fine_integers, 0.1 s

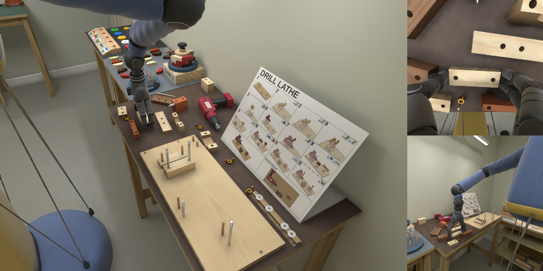R 571 -78 21, 0 -1 -100, -12 -99 1, 115, tips 0 -69 177, 15 68 178, -15 68 178. Base. Camera 244 -1098 749, 41 66 -63, 85 -53 0
57124,-7843,2107,31309,-1859,-29,11477,0,-6934,17651,1517,6785,17800,-1517,6802,17809,0,0,0

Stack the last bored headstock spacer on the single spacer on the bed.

57134,-7895,1922,31404,-1853,-21,9753,0,-6134,17651,1517,5685,17800,-1517,5702,17809,2,0,-1
